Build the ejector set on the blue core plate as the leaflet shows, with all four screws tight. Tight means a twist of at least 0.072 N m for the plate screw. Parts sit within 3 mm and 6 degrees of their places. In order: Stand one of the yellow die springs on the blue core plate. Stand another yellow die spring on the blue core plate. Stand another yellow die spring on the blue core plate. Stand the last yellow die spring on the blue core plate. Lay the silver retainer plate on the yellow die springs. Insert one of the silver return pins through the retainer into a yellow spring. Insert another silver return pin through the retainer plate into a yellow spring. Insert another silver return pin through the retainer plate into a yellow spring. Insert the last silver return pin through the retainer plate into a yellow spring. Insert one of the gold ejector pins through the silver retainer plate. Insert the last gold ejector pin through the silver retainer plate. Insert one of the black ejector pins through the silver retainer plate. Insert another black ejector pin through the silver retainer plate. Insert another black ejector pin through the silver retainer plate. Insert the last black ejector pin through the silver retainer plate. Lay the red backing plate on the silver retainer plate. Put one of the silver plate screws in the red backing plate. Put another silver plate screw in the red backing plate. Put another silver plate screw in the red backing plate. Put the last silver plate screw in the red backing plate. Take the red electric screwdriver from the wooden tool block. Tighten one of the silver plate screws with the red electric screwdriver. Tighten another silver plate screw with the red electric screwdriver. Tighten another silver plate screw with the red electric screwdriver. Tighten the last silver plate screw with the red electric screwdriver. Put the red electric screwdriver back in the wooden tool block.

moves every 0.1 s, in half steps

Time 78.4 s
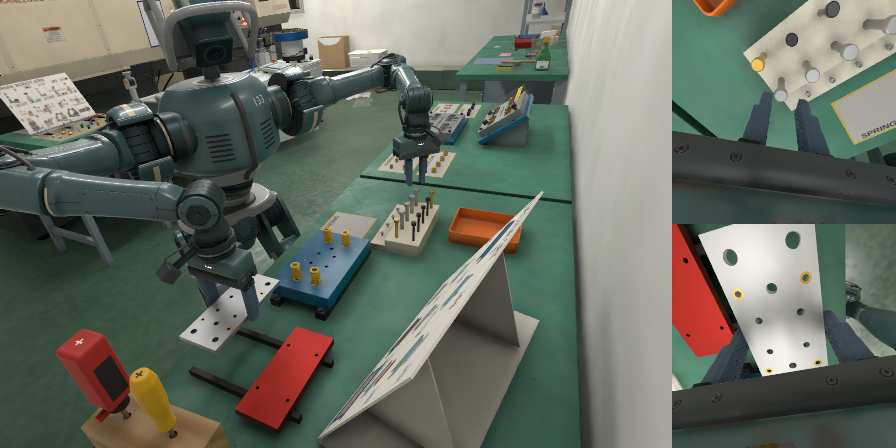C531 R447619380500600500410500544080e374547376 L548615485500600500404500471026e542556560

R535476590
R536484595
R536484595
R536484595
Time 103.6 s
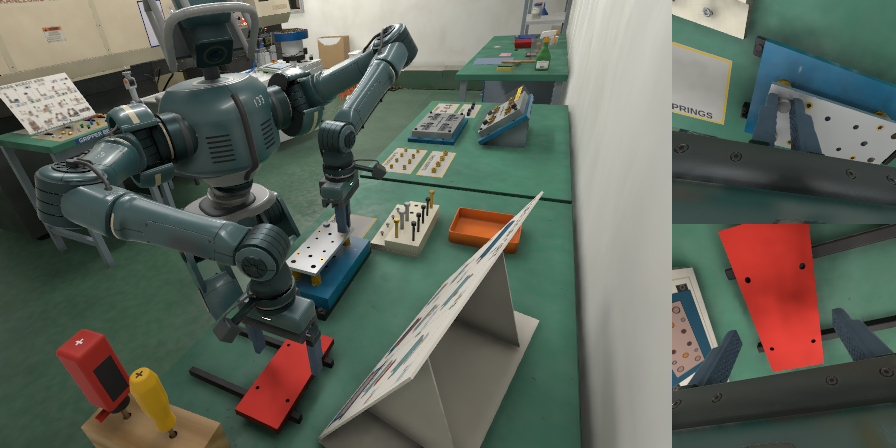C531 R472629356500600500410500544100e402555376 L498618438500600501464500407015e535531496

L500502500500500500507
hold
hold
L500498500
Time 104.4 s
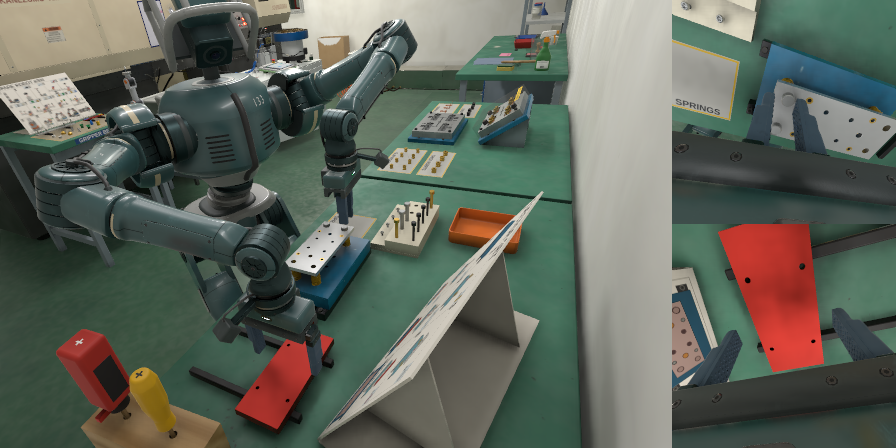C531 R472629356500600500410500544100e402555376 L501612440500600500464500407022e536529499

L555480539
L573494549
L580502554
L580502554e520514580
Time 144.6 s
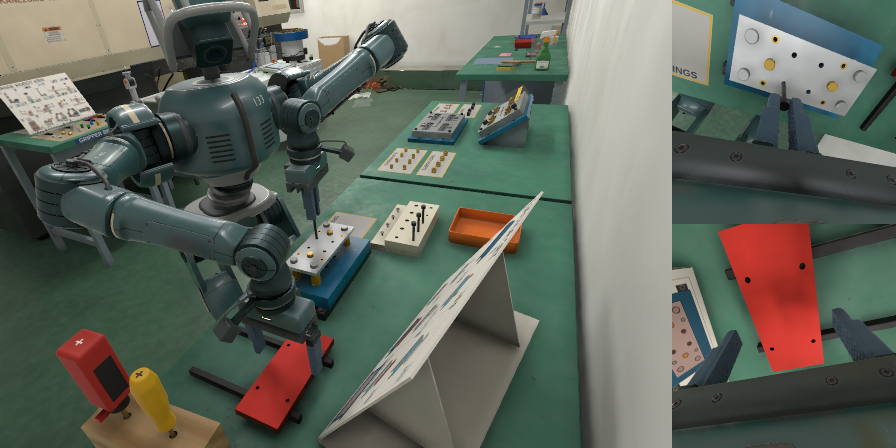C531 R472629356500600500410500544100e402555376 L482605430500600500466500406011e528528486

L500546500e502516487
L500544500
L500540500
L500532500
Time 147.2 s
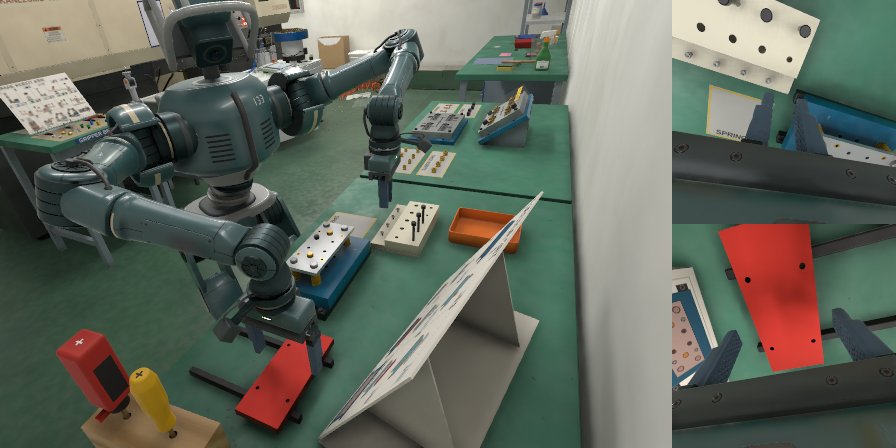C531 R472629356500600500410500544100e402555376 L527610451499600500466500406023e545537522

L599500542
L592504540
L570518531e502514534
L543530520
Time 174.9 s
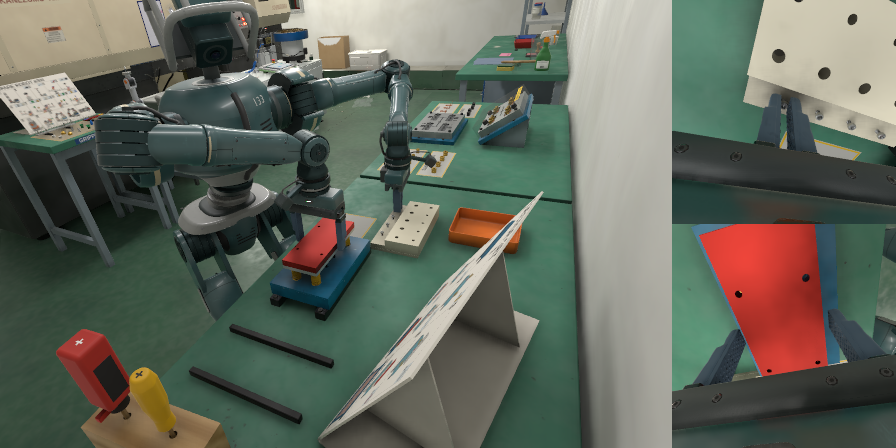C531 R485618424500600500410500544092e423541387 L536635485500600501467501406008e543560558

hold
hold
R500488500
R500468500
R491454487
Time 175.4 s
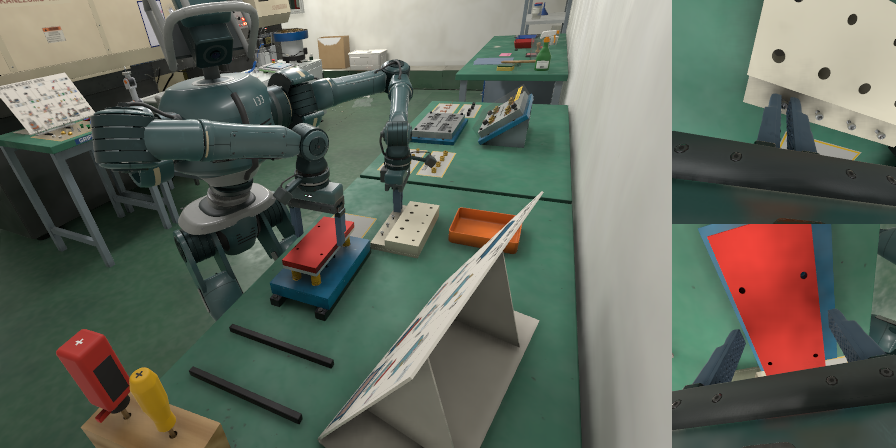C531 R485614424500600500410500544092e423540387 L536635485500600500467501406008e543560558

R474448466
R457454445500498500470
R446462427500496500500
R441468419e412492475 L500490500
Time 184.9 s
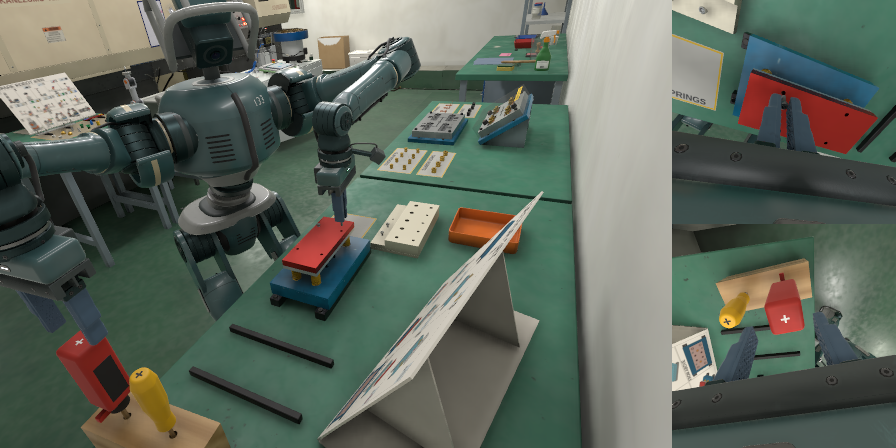C531 R418582331500600500406500535062e362543380 L497608431500600500468500405008e537538493

L501516501
hold
L500500500
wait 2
L499504501
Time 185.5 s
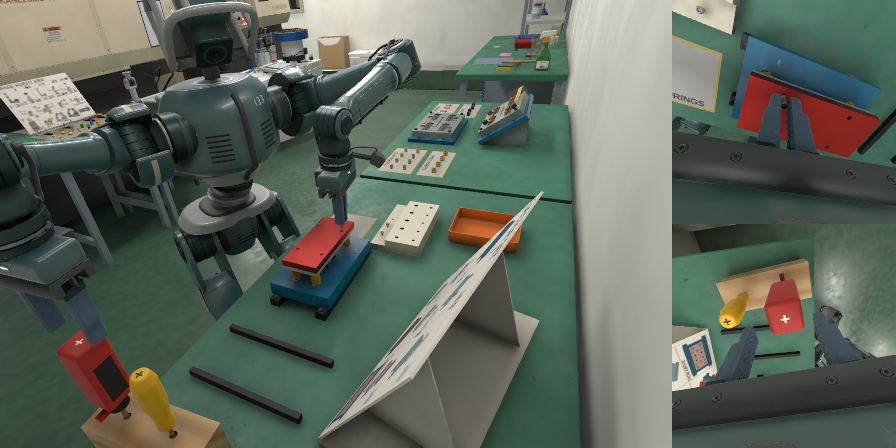C531 R418582331500600500406500535062e362543380 L497609431500600500468500405008e538539493

L497508500
L497510500
L497510500
L499512501
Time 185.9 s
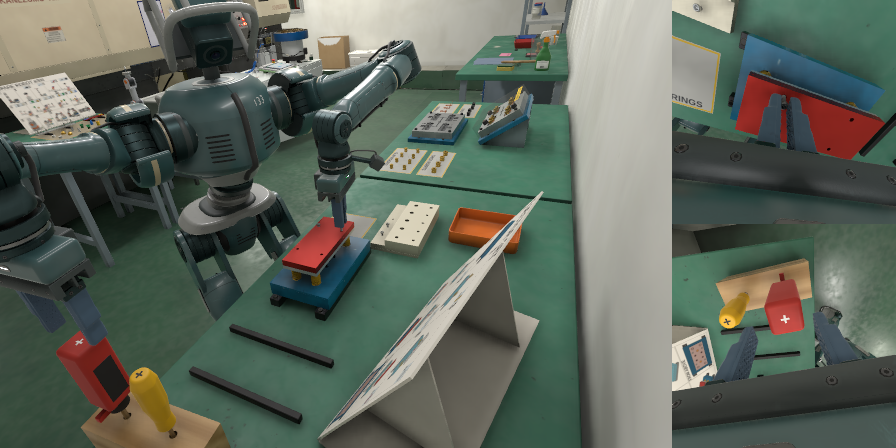C531 R418582331500600500406500535062e362543380 L496611431500600500468500405008e538539493

L500514500
L500516500
L500516500
hold
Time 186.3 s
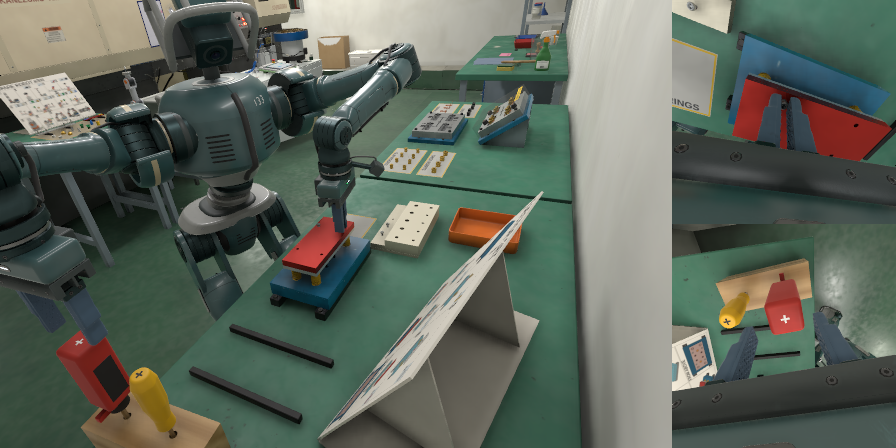C531 R418582331500600500406500535062e362543380 L496614431500600500468500405008e538541492

L500502500
hold
hold
L500502500500500500508
hold
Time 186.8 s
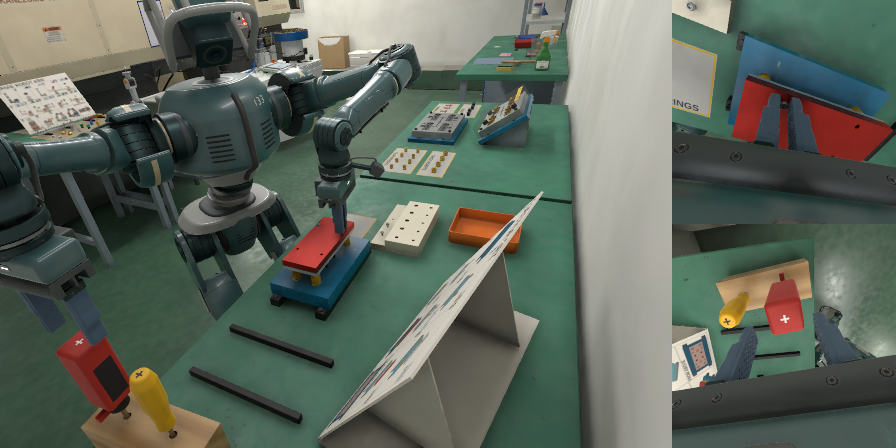C531 R418582331500600500406500535062e362543380 L496615431500600500468500405015e538541492

hold
hold
L500488500
L500470500
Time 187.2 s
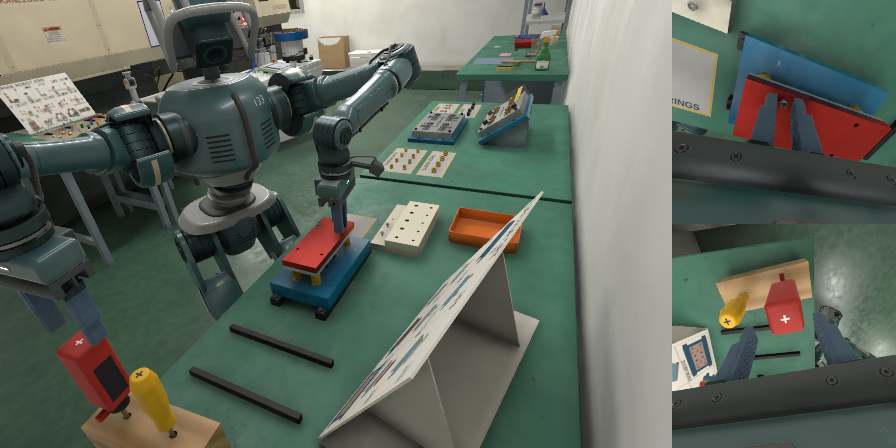C531 R418582331500600500406500535062e362543380 L496613431500600500468500405016e538541492

L511464512
L530474529
L548488548500500500504
L563504562
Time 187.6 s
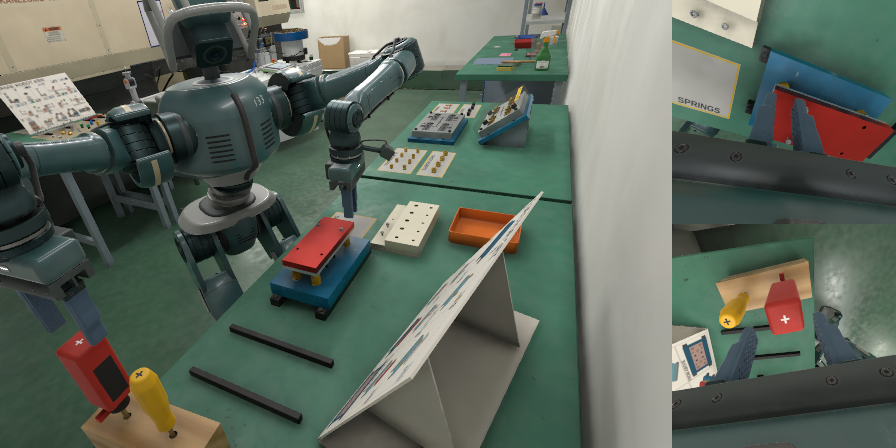C531 R418582331500600500406500535062e362543380 L504608439500600500468500405020e541539501

L570518569501500501500e529514587
L571530571
L560546562
L546566547
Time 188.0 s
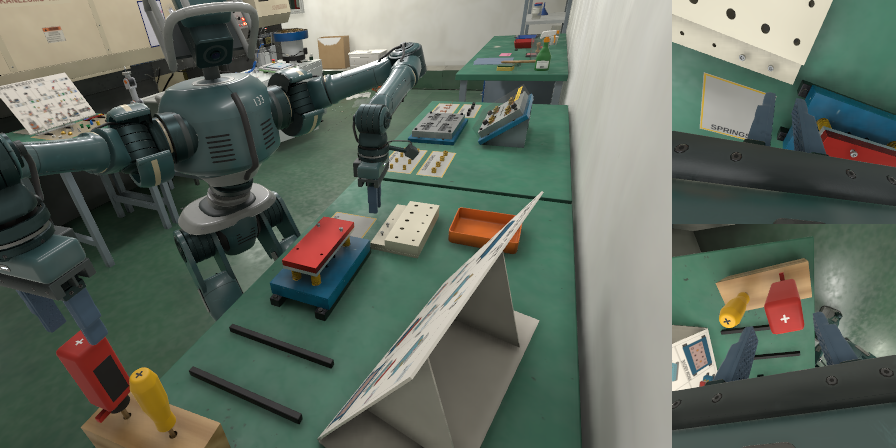C531 R418582332500600500406500535062e362543380 L519617454499600500468500405020e547544521

L531572531
L518562516501500499500
L507546505
L501532501
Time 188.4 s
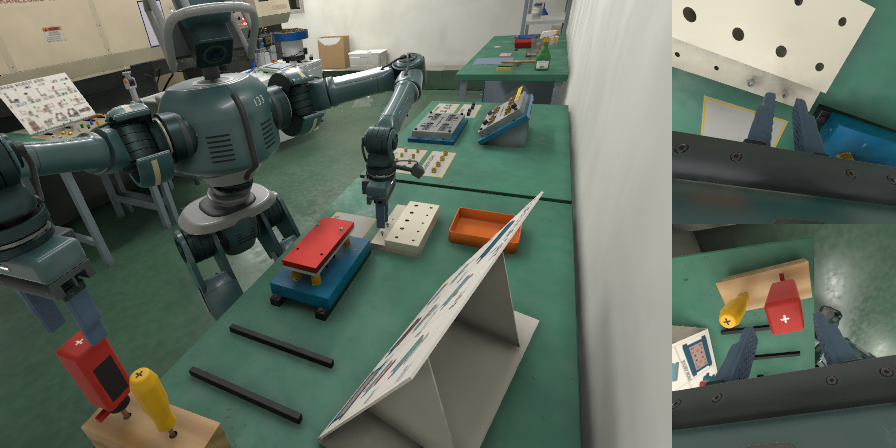C531 R418582331500600500406500535062e362543380 L522629457500600501468501405020e549551524

L500520500
L500508500
hold
hold
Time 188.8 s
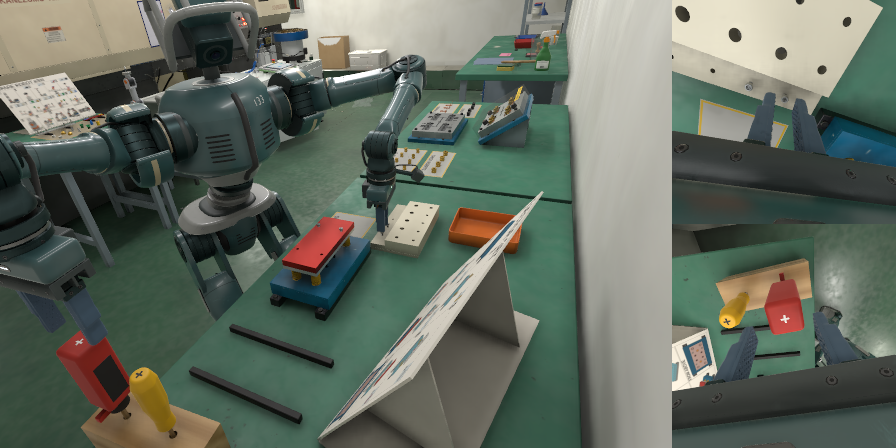C531 R418582331500600500406500535062e362543380 L522631457500600501468501405020e549552523

L499508499e500494497
L499516499
L499518499
L500516500
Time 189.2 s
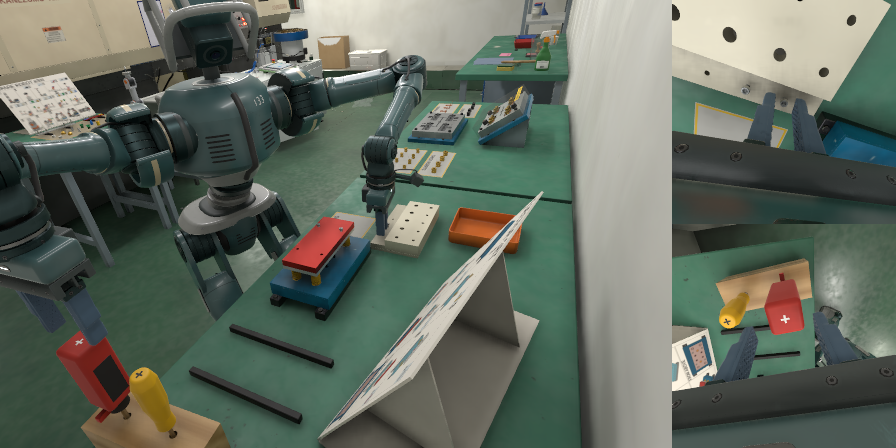C531 R418582331500600500406500535062e362543380 L522634457500600501468501405020e549552522

L500510500
hold
hold
L500500500500500500486
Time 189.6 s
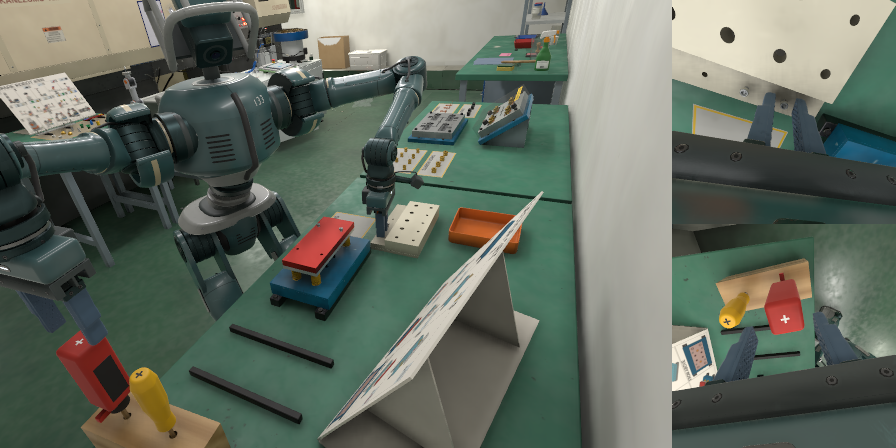C531 R418582331500600500406500535062e362543380 L522635457500600501468501405019e549553522

hold
hold
hold
L500496500
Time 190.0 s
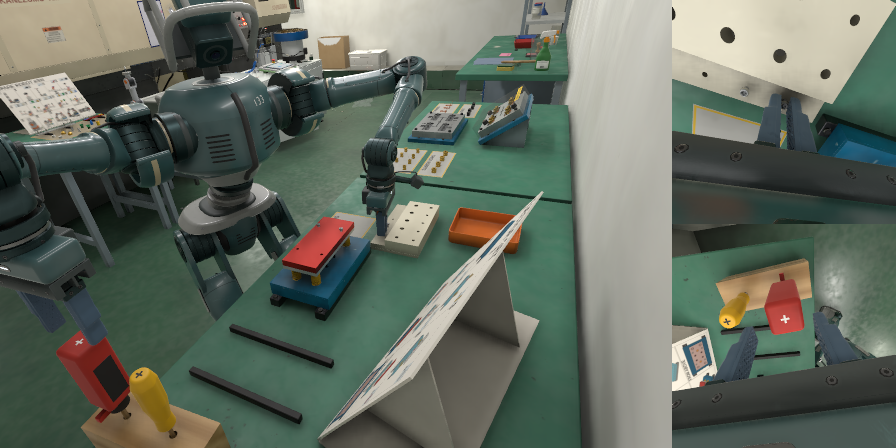C531 R418582331500600500406500535062e362543380 L522635457500600501468501405008e549553522

L500482500
L500462500
L499436499
L496414493
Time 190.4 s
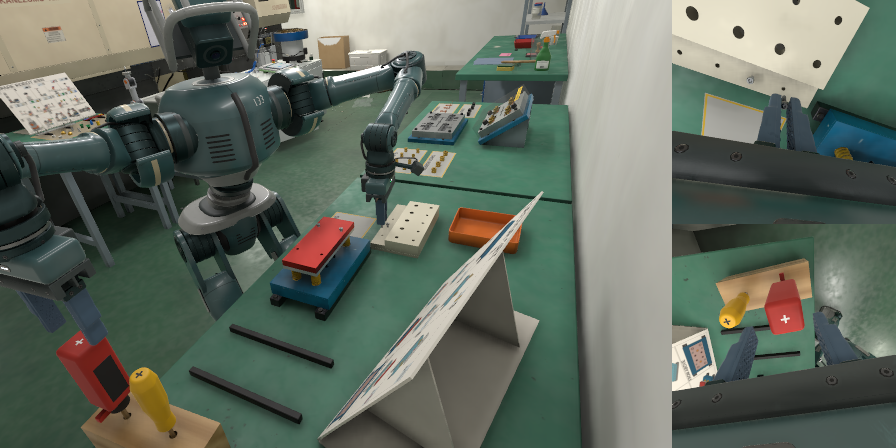C531 R418582331500600500406500535062e362543380 L522624456500600501468501405008e548550524

L484410480
L472418464e487456466
L458438446e482458440
L450458432e478468420
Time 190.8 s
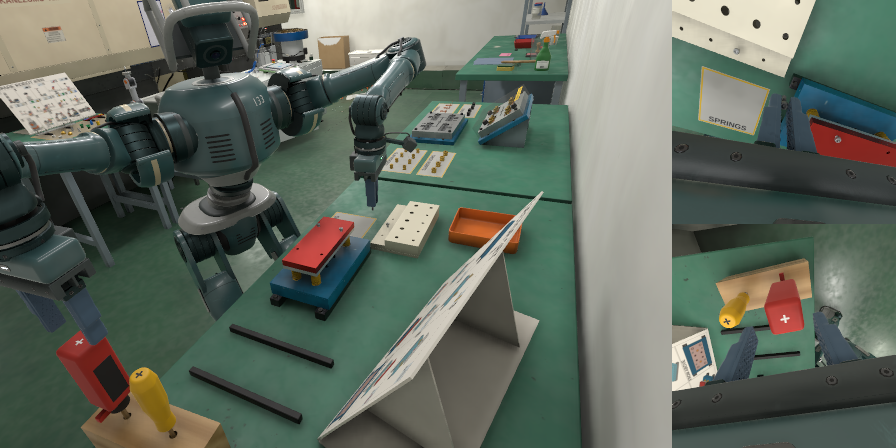C531 R418582332500600500406500535062e362543380 L514608447500600501468501405008e546541517

L443474424
L441484421
L439488420
L439488420
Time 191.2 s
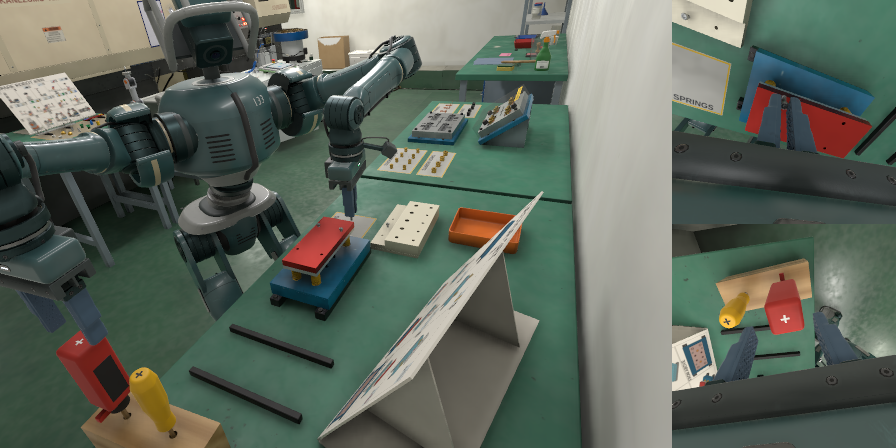C531 R418582331500600500406500535062e362543380 L501604429500600502468501405008e539537496

L442488420
L444488421497500500500
L449496433
L458506446
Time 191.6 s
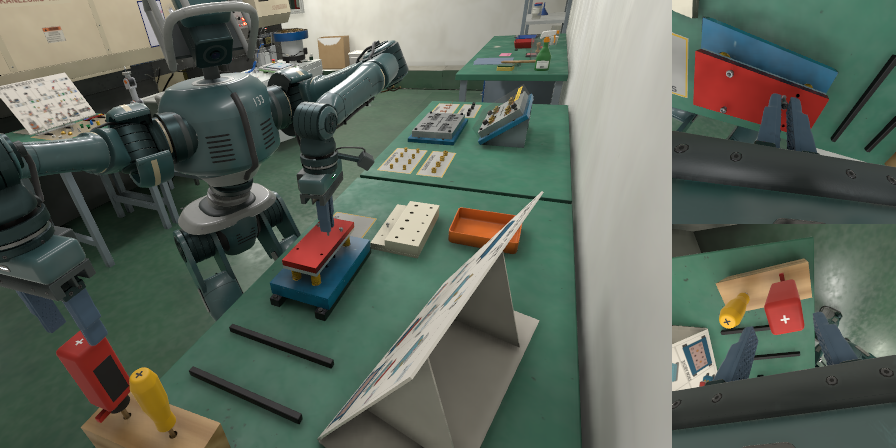C531 R418582331500600500406500535062e362543380 L489603413500600501468501405008e528537479

L476516465
L491526484
L499528496
L500524500
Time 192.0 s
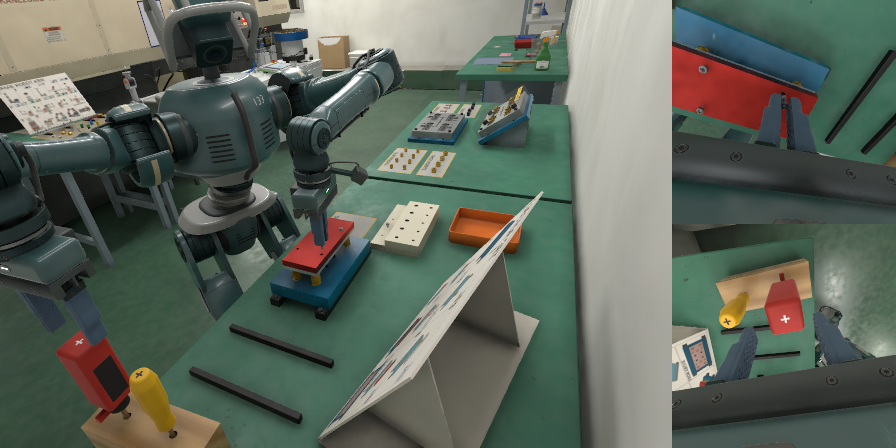C531 R418582331500600500406500535062e362543380 L487608410500600500468500405008e524540474

L501516501
L501506501
hold
hold
L499504501
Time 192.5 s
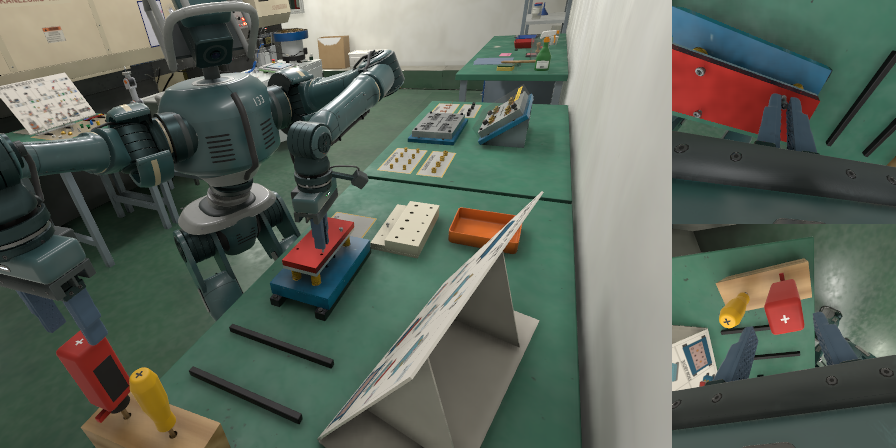C531 R418582331500600500406500535062e362543380 L487609410500600500468500405008e525541474

L494508503
L494508503
L497508500
L499510499
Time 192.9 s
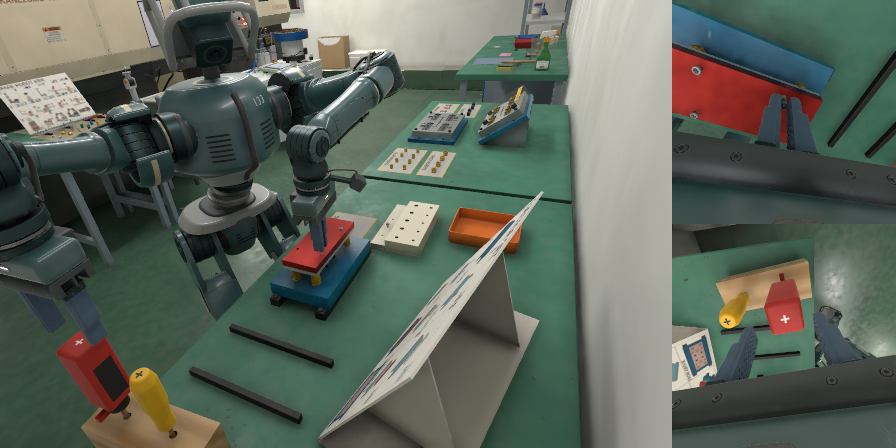C531 R418582331500600500406500535062e362543380 L486611410500600500468500405008e525542474

L500514500
L500516500
L500516500
L500510500
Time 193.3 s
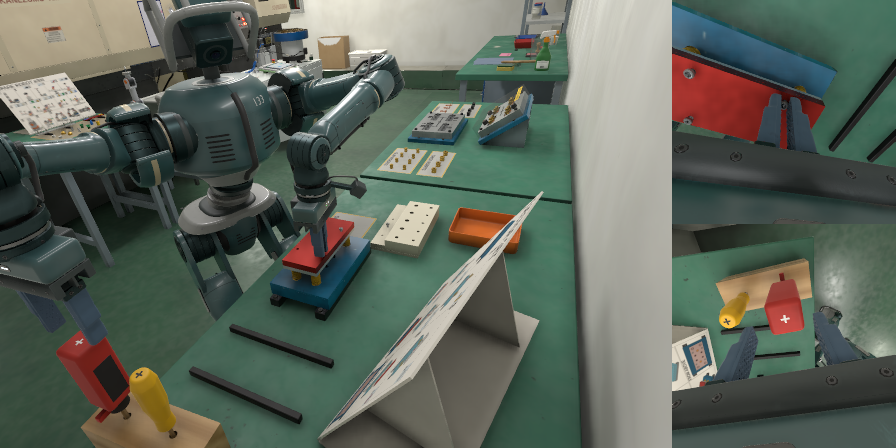C531 R418582331500600500406500535062e362543380 L486615410500600500468500405008e525543473

hold
hold
L500500500500500500508
hold
hold
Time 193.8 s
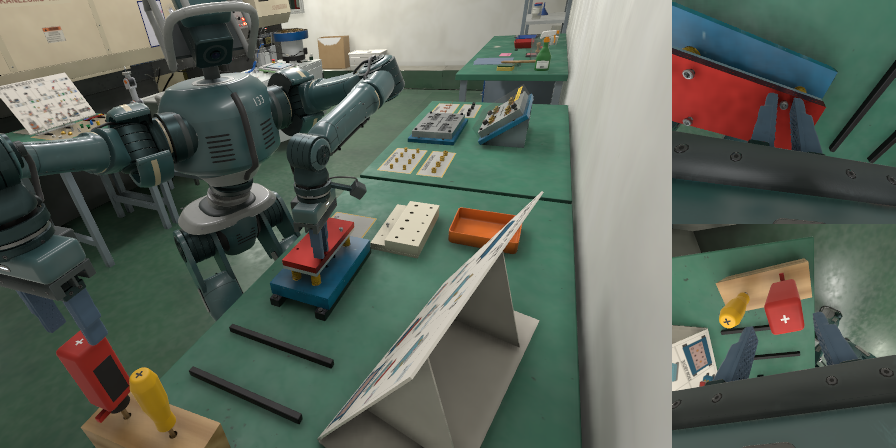C531 R418582331500600500406500535062e362543380 L486615410500600500468500405016e525544473

hold
L500490500
L500472500
L509464513e505472517
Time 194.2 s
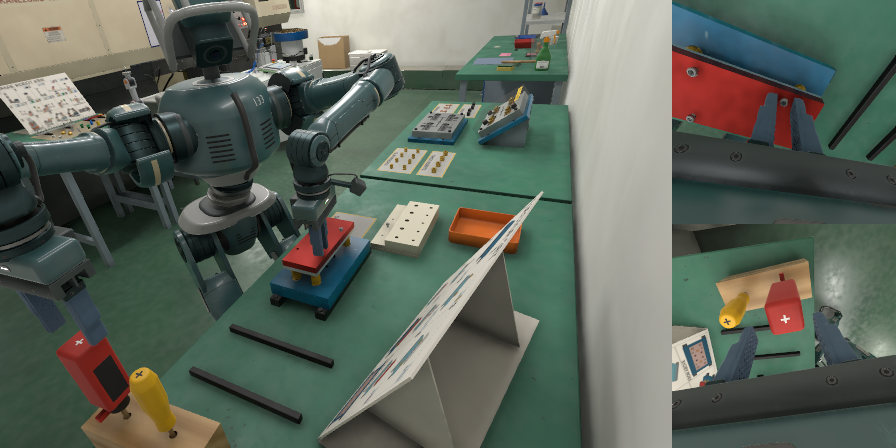C531 R418582331500600500406500535062e362543380 L486612410500600500468500405016e525542474

L523470531e520474533
L538482552500500500504
L551496570
L558506580
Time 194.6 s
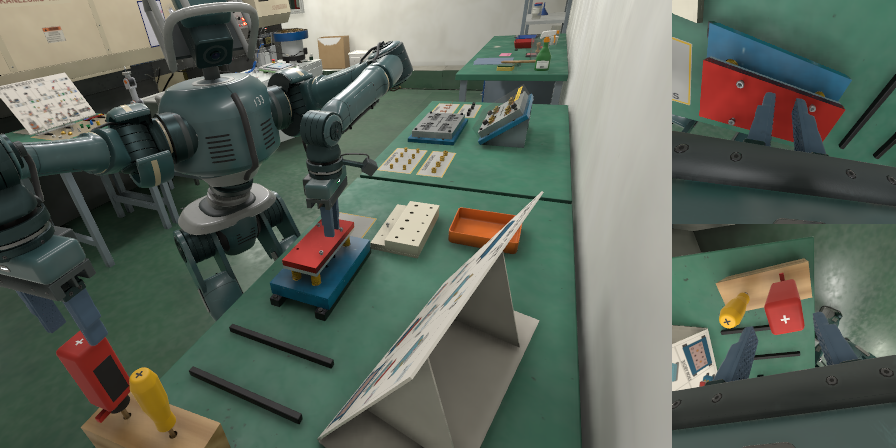C531 R418582331500600500406500535062e362543380 L494608421500600500468500405020e532538485

L561508583
L561508583
L559510581
L559510581
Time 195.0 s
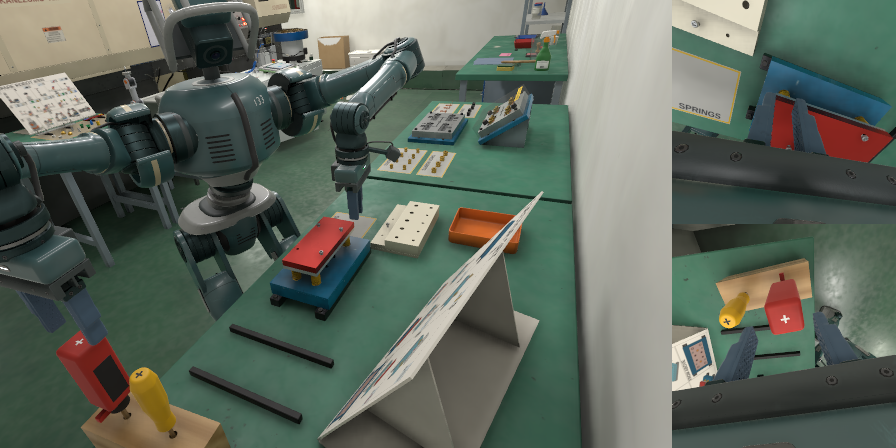C531 R418582331500600500406500535062e362543380 L507610440500600500468500405020e543540505

L559508581
L558512580e518514595
L557522576e512518592
L550542568
